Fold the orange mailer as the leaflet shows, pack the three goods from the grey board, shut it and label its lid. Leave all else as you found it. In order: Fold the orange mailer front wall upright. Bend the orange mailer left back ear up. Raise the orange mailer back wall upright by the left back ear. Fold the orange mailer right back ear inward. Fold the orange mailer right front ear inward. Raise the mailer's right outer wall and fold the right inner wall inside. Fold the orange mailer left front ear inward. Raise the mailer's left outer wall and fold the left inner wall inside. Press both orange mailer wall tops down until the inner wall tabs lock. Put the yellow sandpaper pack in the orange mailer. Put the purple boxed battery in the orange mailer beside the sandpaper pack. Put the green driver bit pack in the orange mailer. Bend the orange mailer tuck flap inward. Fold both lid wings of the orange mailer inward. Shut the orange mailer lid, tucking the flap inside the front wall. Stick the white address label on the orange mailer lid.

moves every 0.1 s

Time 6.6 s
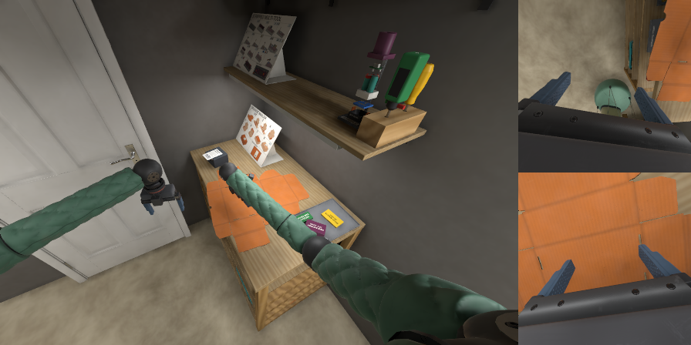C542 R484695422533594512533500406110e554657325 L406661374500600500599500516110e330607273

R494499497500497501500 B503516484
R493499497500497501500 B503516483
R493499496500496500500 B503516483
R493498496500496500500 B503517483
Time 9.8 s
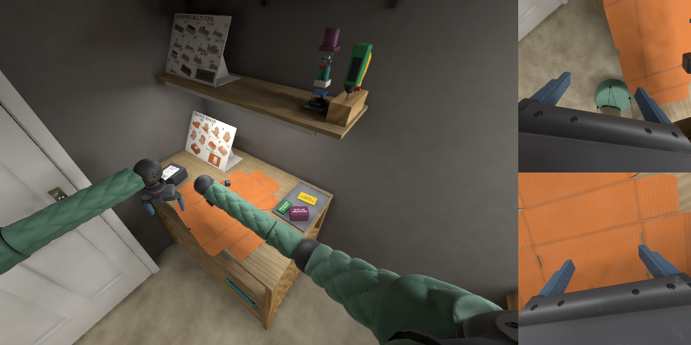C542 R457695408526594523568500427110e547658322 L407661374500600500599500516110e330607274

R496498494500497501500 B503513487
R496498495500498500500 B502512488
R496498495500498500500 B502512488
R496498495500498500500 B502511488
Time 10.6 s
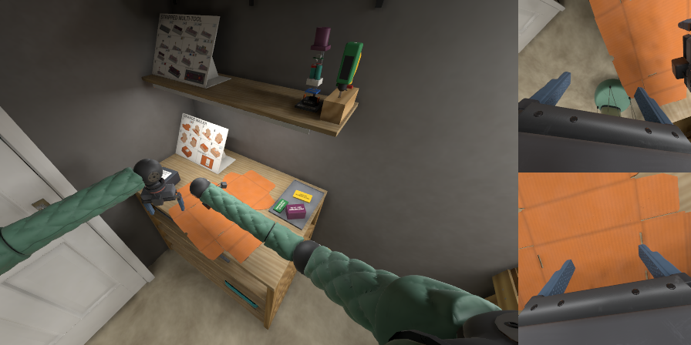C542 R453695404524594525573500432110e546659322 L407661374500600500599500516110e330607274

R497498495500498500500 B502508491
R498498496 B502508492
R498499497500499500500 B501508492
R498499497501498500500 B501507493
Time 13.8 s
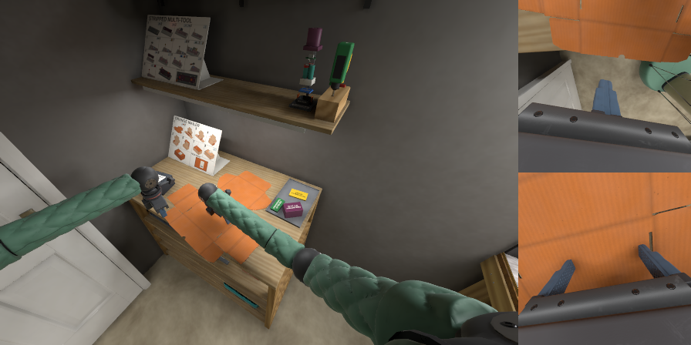C542 R451709403511598513577500436110e544662317 L398672377500600500565500424000e327603274

L496504501500519500500
L496505501500518500500
L496505501500518500500
L496505501500519500500
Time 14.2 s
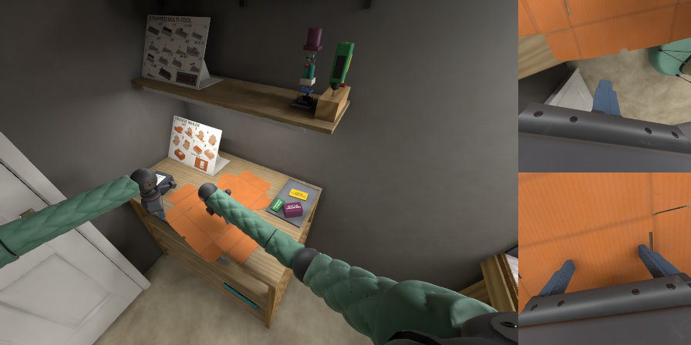C542 R451709403511599513577500436110e544662317 L396675378500600500542500409000e326602274

L496505500500518500500
L495505500501518500500
L495505501501518500500
L495505501500519500500
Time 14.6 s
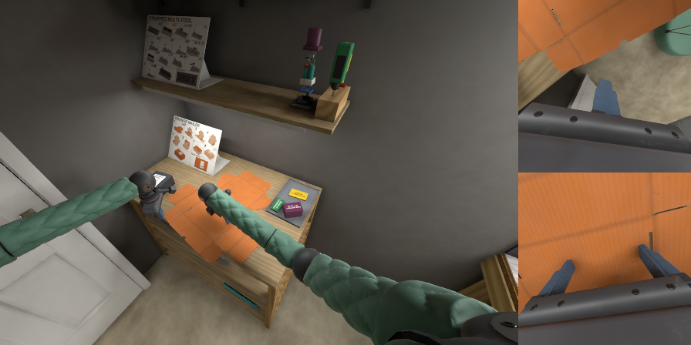C542 R451709403511599513577500436110e544662317 L393678379500600500515500401000e326601274

L496505501500519501500
L496505500500519501500
L496505500500519500500
L495504501500518500500
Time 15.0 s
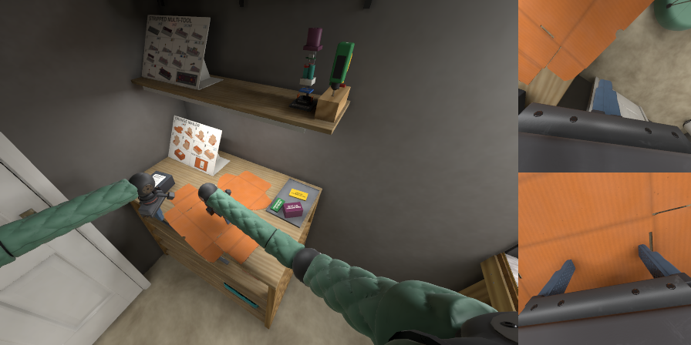C542 R451709403511599513577500436110e545662317 L391681379500600500485500401000e326600274

L495504501500518500500e501497505
L496505501500518500500
L496506501500519500500
L497508500500519500500
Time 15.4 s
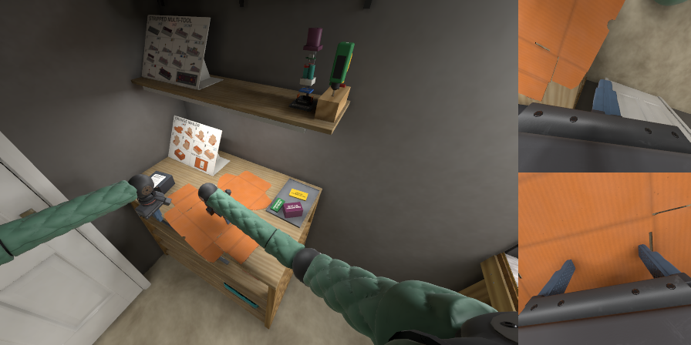C542 R451709403511599513577500436110e545662317 L389683380500600500462500408000e325599275

L498511500500518500500
L502519500500518500500
L507527499501517500500
L515537498501511500500
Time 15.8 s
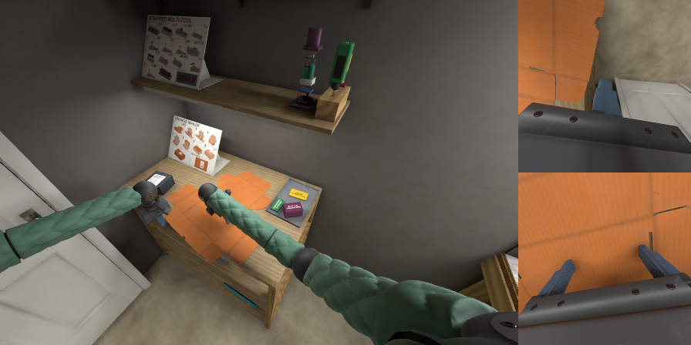C542 R451709403511599513577500436110e545662317 L390694380500600500437500423000e327601276

L520541497
L515527497
L505508499
hold
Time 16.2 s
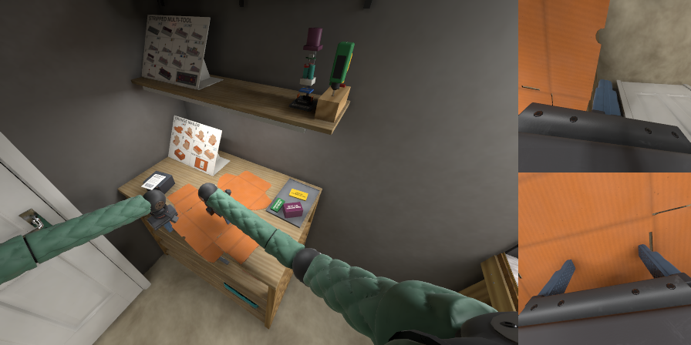C542 R451709403511599513577500436110e544662317 L394704379500600500436500423000e331607278

hold
hold
hold
L502498500
L502497500
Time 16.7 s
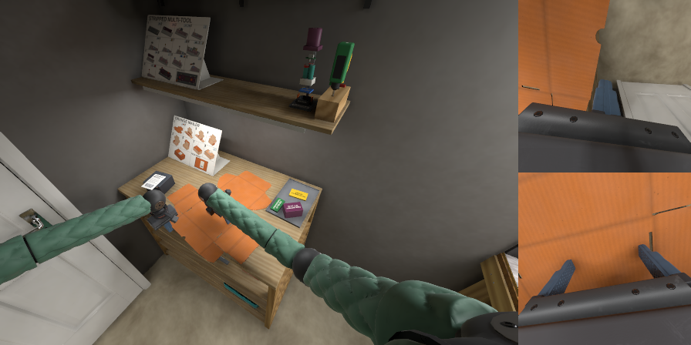C542 R451709403511599513577500436110e544662317 L394704379500600500436501423000e331607278

L502497499
hold
hold
hold
R502510499 L502510501498501502500
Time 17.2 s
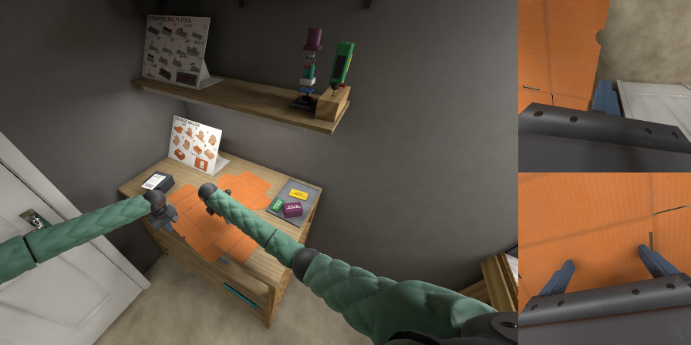C542 R451709403511599513577500436110e544662317 L395703379500600500436501423000e331607278

R502511499 L503521503e513509516
L504518503498500501500e511508513
L502508503
L504503503500500501500
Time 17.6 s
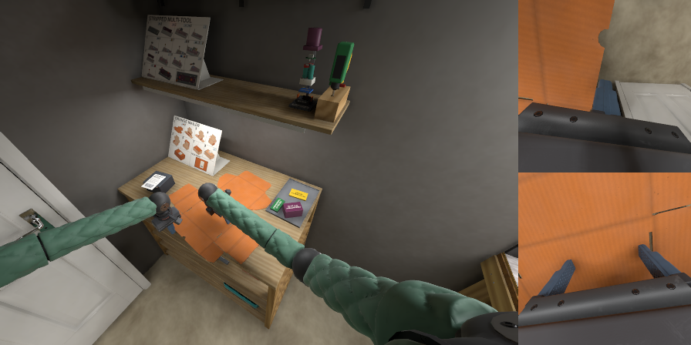C542 R451709403511599513577500436110e544662317 L395710381498600497435497424000e334610282

L506499504
L505496504
L504492503501500499500
R501511499500500500500 L504485504504500497500
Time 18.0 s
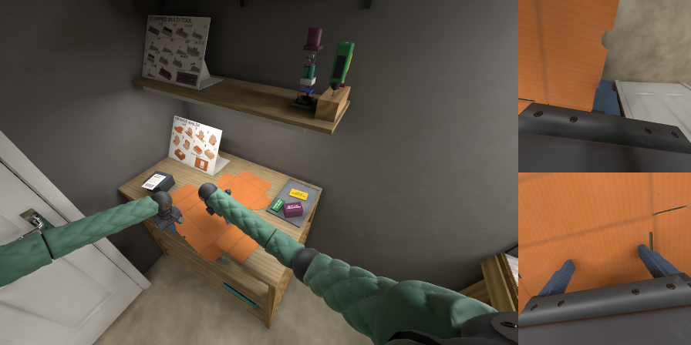C542 R451709403511598513577500436110e544662318 L396710382497600497435496424000e335610283

L505479504508500494500
L508476506510500491500
L510475509512500489500
L513475512513500489500
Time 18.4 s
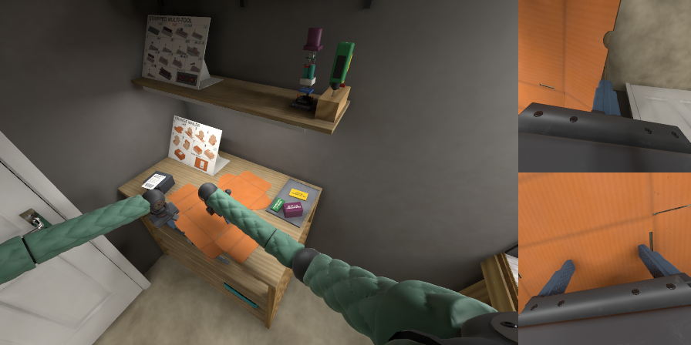C542 R451709404511598513576500436110e545662318 L398701384509599511436514424000e330607276

L515478515513500490500
L520481520511500491500
L523487524507500494500
L525493527504500497500
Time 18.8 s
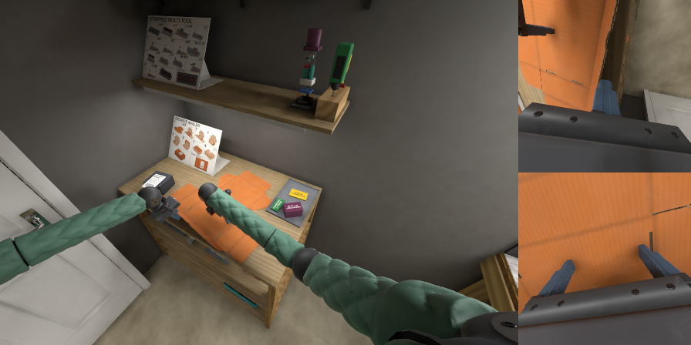C541 R451709404511598513576500436110e545662318 L405694392520595525439532428000e330608276

L525499528
L524505527
L523509525
L520514521
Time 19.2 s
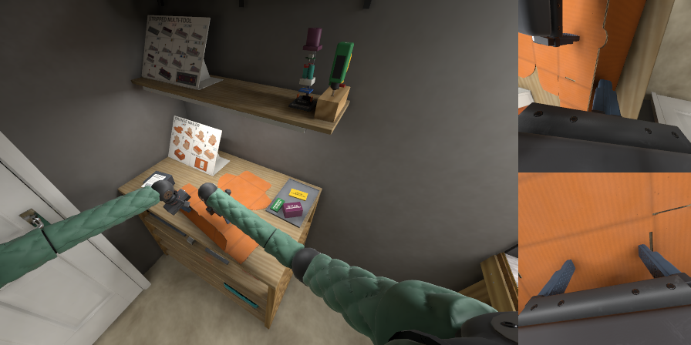C542 R451709404511599513576500436110e544662318 L413695402521594526439534428000e337613285

R502511498 L517516517
L512516512
L509515508e513507512
L507515507
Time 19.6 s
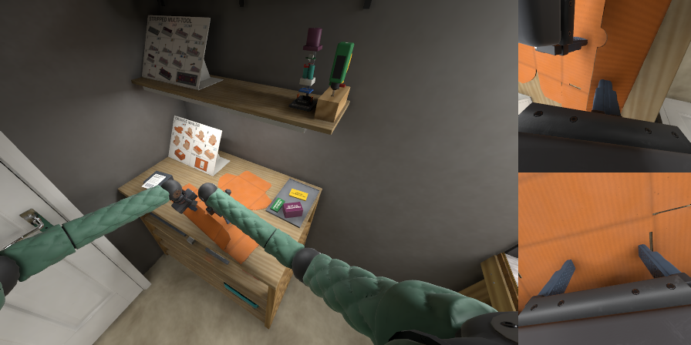C541 R451709404511598513576500435110e544662318 L418701409521594526439534428000e343616291

L507517507
L506518506
L506518505
L505517504500500500500
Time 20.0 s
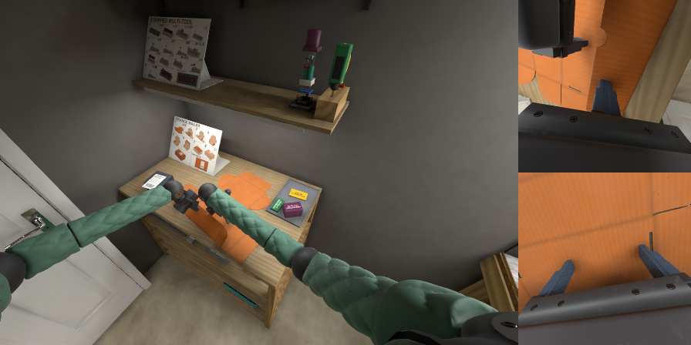C541 R451709405512598514576500435110e543662320 L419702411522594526439534428000e344617294

L505516504
hold
L503508501
L496487492
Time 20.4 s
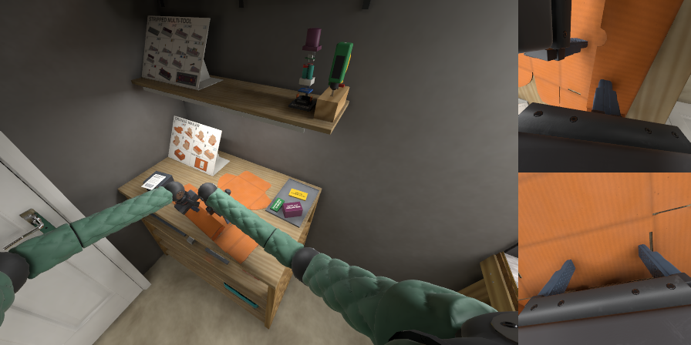C541 R451709404511598513576500436110e543662319 L419705410522594526439534428000e345617293

L488468484
L481456482
L480454487500498500500
L484464500498491500500
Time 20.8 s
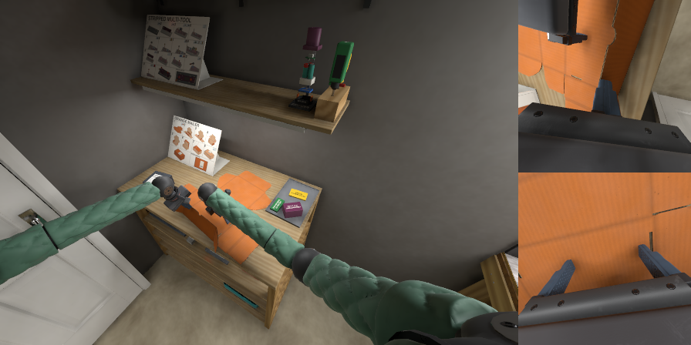C542 R451709403511599513576500436110e544662317 L413689404521594526440534427000e336610285

L490477513497485499500
L496489521496483499500
L498495523496483500500
L499496523496482500500
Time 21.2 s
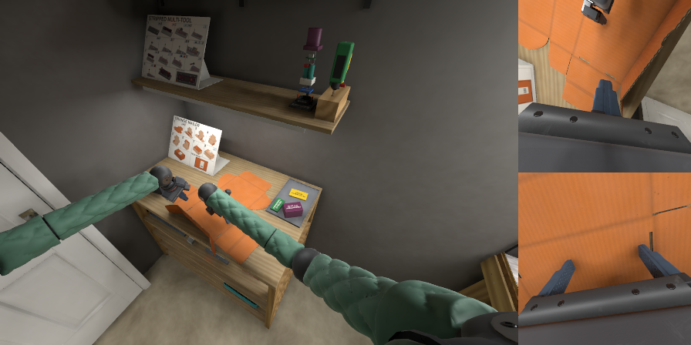C542 R451709403511599513576500436110e544662317 L410683412516595525460530413000e339609290

L498495522496482500500
L498495522496482500500e519501525
L498497522496482500500
L499498522496482500500
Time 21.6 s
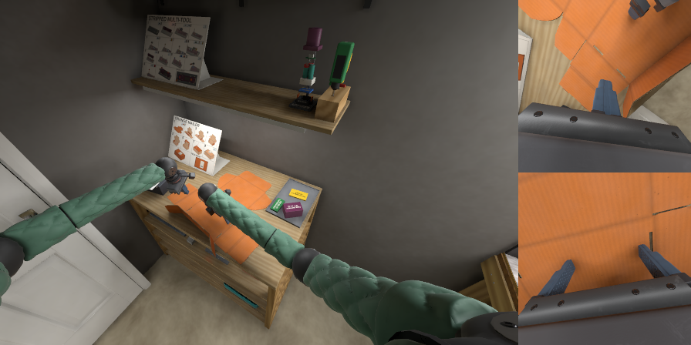C542 R451709403511598513576500435110e544662317 L408682422510597523485524404000e345609298

L500498523496482500500
L500500522496483500500
L501502522496482500500
L502503522497482501500
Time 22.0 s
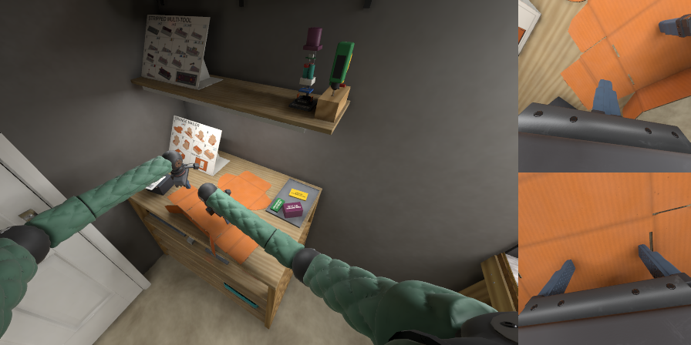C542 R451709403511598513576500436110e544662317 L408683431505598518511517402000e354610307

L502504521497482501500
L503506520496482500500
L503508520496483500500
L504509521496482500500
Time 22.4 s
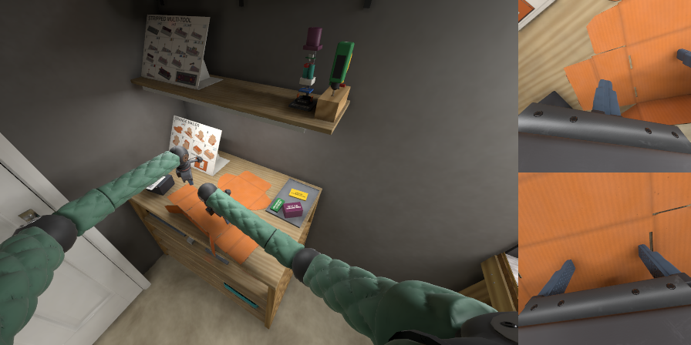C542 R451709403511598513576500436110e544662317 L409686441501599513537512408000e364612316

L504509521496482500500
L504508520497482500500
L504509520497482500500
L504512520496483500500
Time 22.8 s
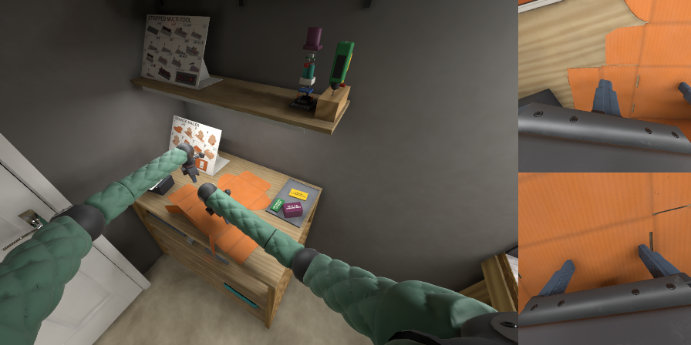C542 R450709402511598513576500435110e544662316 L410691450499600507561506421000e378612325

L506515520496483500500
L507524517498487501500
L507532514499492501500
L506526507499495500500
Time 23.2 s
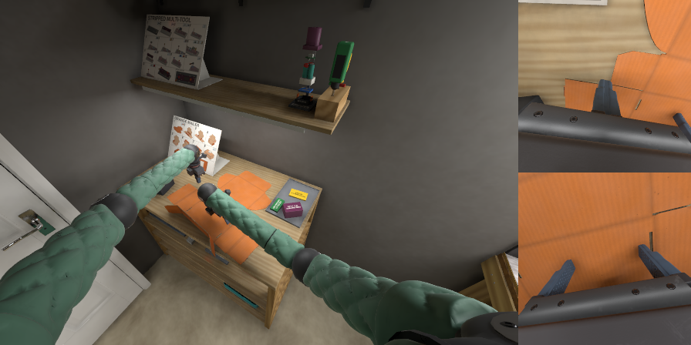C542 R450709402511598513576500436110e543662316 L412701458498600502575503434000e399612335

L504510501
L499499498501500501500
hold
L500498497
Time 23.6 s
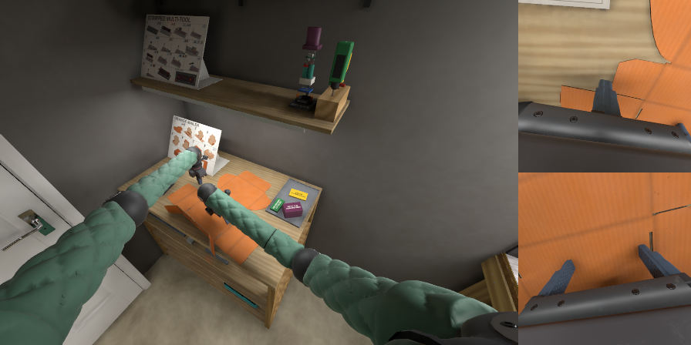C542 R450709402511598513576500435110e543662316 L412704459498600502576503436000e402612336

L502505497
L503514497
L504515497500501500500
L504509496
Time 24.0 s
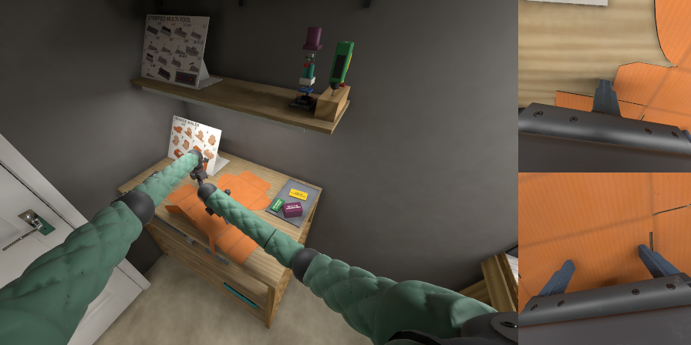C542 R450709402511598513576500436110e543662316 L413709459498600502576503435000e408612338

L504502494
L506500492
L506498491
L505495493
